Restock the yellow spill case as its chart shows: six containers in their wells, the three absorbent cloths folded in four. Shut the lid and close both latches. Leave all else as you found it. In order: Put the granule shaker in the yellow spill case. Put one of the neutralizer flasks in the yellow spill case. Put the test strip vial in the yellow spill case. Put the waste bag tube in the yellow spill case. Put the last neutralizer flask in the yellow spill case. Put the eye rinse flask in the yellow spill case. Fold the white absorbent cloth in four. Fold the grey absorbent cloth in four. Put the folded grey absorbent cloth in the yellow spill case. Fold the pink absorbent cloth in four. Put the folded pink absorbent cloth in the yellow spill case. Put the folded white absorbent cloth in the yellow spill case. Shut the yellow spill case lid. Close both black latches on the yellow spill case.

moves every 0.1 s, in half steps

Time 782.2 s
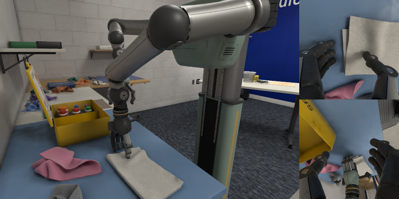C516 R464563456503598479599500515089t500446645i523553647m500553647r477553647e447464538 L472598402503600495555494417060t500539645i523463647m500462647r477463647e511488360

L502504500502500501500
L504504499502500501500
L504504499502498501500
L504504499502498501500m500498500
L502504500502500501500i500501500
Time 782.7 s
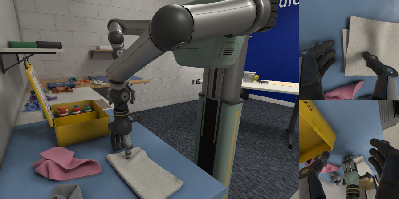C516 R464563456503598479599500515089t500446645i523553647m500553647r477553647e447464538 L472599402502600498555497417059t500539645i523461647m500462647r477461647e513488357

Lr500501500
hold
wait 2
Lt500497500i500503500m500503500r500503500
Lt500495500i500505500m500505500r500505500
Li500505500r500505500
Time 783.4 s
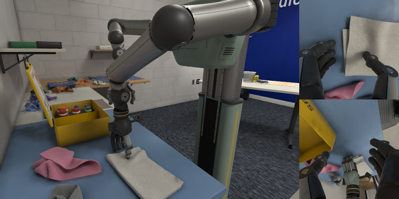C516 R464563456503598479599500515089t500446645i523553647m500553647r477553647e447464538 L472599402501600498555498417058t500539645i523464647m500463647r477463647e513488357

Lt500495500i500505500m500505500r500505500
Lt500495500i500505500m500505500r500505500
Lt500495500i500505500m500505500r500505500
Lt500495500i500505500m500505500r500505500
Lt500495500i500506500m500505500r500505500
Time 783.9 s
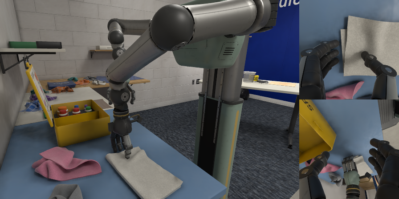C516 R464563456503598479599500515089t500446645i523553647m500553647r477553647e447464538 L472599402502600498555497417048t500536645i523471647m500470647r477470647e513488357

Lt500495500i500506500m500505500r500505500
L502504501t500495500i500506500m500505500r500505500
Lt500495500i500506500m500505500r500505500
Lt500495500i500506500m500505500r500505500
Lt500495500i500506500m500505500r500505500
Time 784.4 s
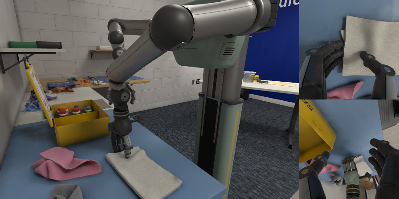C516 R464563456503598479599500515089t500446645i523553647m500553647r477553647e447464538 L472599402502600498555497417038t500533645i523480647m500477647r477478647e513488357

Lt500495500i500506500m500505500r500505500
Lt500494500i500506500m500505500r500505500
Lt500499500i500506500m500505500r500505500
Li500506500m500505500r500505500
Lt500501500i500506500m500505500r500505500
